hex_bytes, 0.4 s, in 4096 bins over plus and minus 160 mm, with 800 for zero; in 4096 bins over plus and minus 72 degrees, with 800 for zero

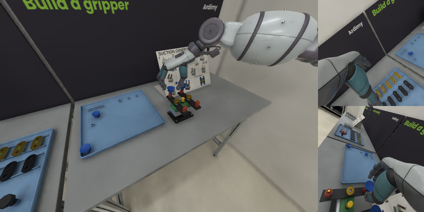R 61 277 459, -7 100 1, -100 -7 7, 48, tips 21 24 153, 34 92 155, 9 93 154. L -619 88 113, 0 100 0, 26 0 -97, 119, tips 21 14 152, 30 -130 154, 6 -130 154. Base. Head -15 42. Camera 445, 0 67 75, 100 0 0

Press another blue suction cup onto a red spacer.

8038FD72B7BC802800988800800800800800800800800800800800800800800800000800800800800800800800800800800800800800800
